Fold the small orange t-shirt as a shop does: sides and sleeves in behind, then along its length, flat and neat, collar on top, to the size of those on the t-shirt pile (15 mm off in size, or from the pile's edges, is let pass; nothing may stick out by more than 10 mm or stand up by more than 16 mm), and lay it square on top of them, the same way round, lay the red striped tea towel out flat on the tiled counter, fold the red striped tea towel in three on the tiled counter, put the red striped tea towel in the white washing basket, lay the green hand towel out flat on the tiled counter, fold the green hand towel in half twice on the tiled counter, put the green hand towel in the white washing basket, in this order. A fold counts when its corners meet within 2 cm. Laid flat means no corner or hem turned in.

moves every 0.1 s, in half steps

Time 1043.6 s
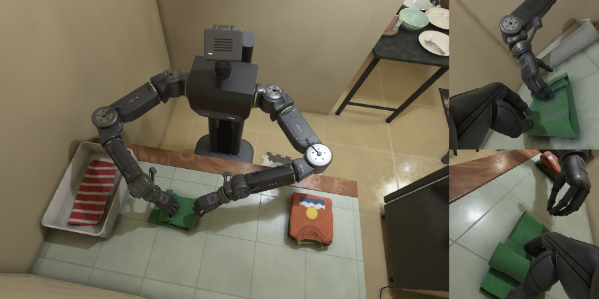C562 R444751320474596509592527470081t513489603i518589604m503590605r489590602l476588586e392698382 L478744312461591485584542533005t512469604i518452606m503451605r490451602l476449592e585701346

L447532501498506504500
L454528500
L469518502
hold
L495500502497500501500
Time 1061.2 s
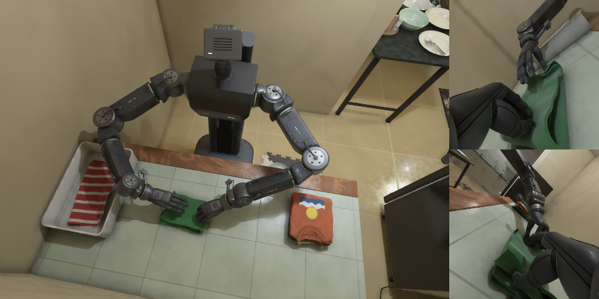C562 R451753321533594492592466478072t513525604i520607594m503612599r487609594l472597579e385714394 L481755309459590485585544530006t513470604i518452606m503451605r490451602l476449592e586704347

hold
hold
R502500501501500503500
R502502501503502508500e505488489
R504504502504500511500
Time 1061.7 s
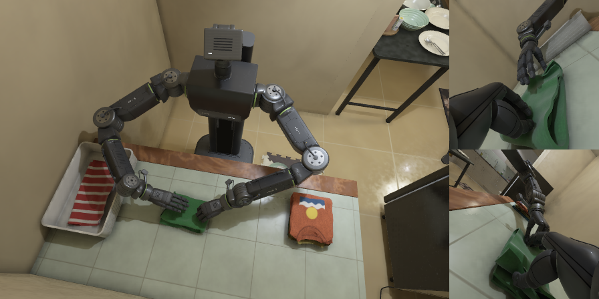C562 R451753320531595493592468478072t513525604i520607594m503612599r487609594l472597579e385713393 L481755309459590485585544530006t513470604i518452606m503451605r490451602l476449592e586704347

R504504502502500512500
R504504502
R502500501500500504500
R502500501
Lt499504502
hold
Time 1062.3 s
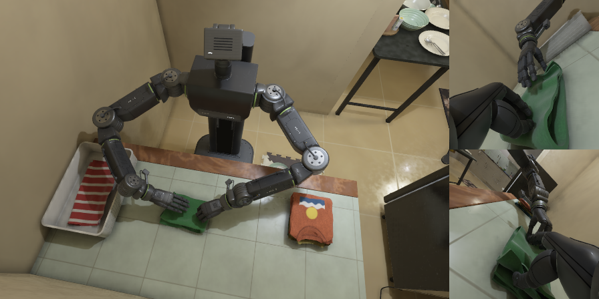C562 R451754320527596494593472478072t513525604i520607594m503612599r487609594l472597579e385712392 L481755309459590485584544530006t513470604i518452606m503451605r490451602l476449592e586704347

hold
Ri498495504m500488505r501490506l503494505
Ri498486507m500485507r501486508l503493506
Ri499486507m499485506r500485507l501489508 Lt499505500
Ri500485506m499484504r500485506l498487507
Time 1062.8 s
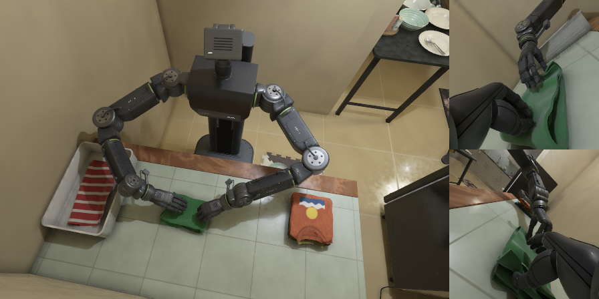C562 R451754320527596494593472478059t513525604i518595601m503598605r488595601l475589585e385712392 L481755309459590485584544530005t513469605i518452606m503451605r490451602l476449592e586704347

Ri500485504m499484503r500484504l498487506
Ri500485504m500484502r500484503l501487505
Ri500485502m501484501r501486502l502490503
Rt500499500i500485501m501484500r501489500l502493501 Lt499505501
Ri499485500m500484498r501492499
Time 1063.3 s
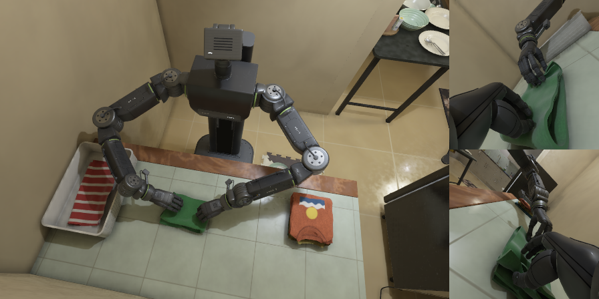C562 R451754320527596494593472478034t513525604i518572606m503572608r489572606l475570593e385712392 L481755309459590485584544530006t513470604i518452606m503451605r490451602l476449592e586704347

Ri499488499r500495499l501497500
Rm500492497r500495498l501495500
Rr500495498
Ri500498500r500495498l501496499
Rr500496498l501497499
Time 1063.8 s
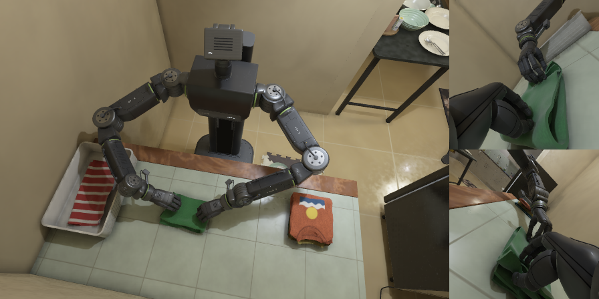C562 R451754320527596494593472478025t513524604i518561605m503562605r489563603l476564592e385712392 L481755309459590485584544530005t513470604i518452606m503451605r490451602l476449592e586704347

Rt500502500i500495500m500495500r500492499
R497498501t500503500l500495500
R497498503i500494500m500495500r500495500l500495500
Rt500503500i500494500m500494499r500494500l500495500 Lt499505502
R497498503t499503500i500493500m500493499r500494500l500495500
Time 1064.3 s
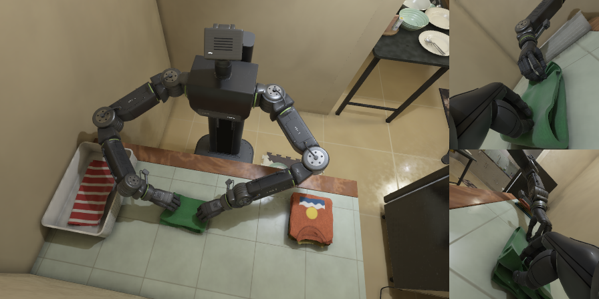C562 R451754320527596494593472478019t513527604i518557606m503560606r489554602l477557592e385712392 L481755309459590485584544530005t513469604i518452606m503451605r490451602l476449592e586704347

R495498502t499504500i500492499m501493499r500494500l500495500
Rt500504500i500492499m501493499r500494500l500495500
Rt500504500i500492499m500494500r500494500l500495500
Rt500505500i500493499m500495500r500494500l500495500 Lt498507501
Rt500505500i500494500m500495500r500494500l500495500
